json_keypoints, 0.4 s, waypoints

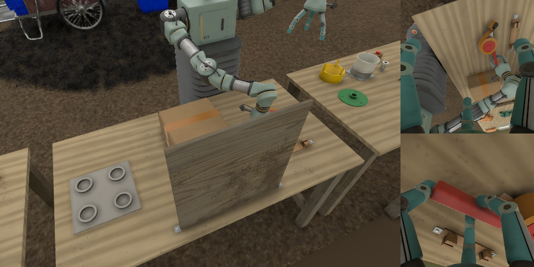R 618 -9 50, -5 -1 -100, -15 99 0, 54, tips 0 -61 146, 14 16 148, -17 16 148. L 442 308 404, 9 -18 -98, 96 26 4, 142, tips 0 82 147, 71 -41 146, -71 -41 146. Base. Camera 1266 -568 921, -63 26 -73, 40 92 -2
{"right": {"points": [623.5, -8.2, 169.8, 623.3, -45.5, 49.8, 612.1, 27.8, 50.0], "thumb": [0.0, -60.7, 146.0], "index": [14.0, 16.4, 147.8], "middle": [-16.8, 15.8, 147.9]}, "left": {"points": [431.3, 329.7, 521.4, 519.8, 329.8, 406.7, 363.6, 287.1, 400.7], "thumb": [0.0, 82.3, 146.9], "index": [71.0, -41.0, 146.5], "middle": [-70.8, -40.6, 146.4]}, "base": [0.0, 0.0, 0.000]}

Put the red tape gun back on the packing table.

{"right": {"points": [621.3, -8.4, 156.0, 622.1, -40.6, 35.8, 612.2, 24.5, 36.4], "thumb": [0.0, -62.0, 146.0], "index": [14.3, 17.1, 147.9], "middle": [-17.7, 16.5, 147.9]}, "left": {"points": [431.0, 329.5, 521.5, 519.5, 329.6, 407.0, 363.3, 286.9, 400.8], "thumb": [0.0, 82.9, 146.8], "index": [70.9, -41.2, 146.6], "middle": [-71.0, -41.1, 146.7]}, "base": [0.1, 0.1, 0.000]}
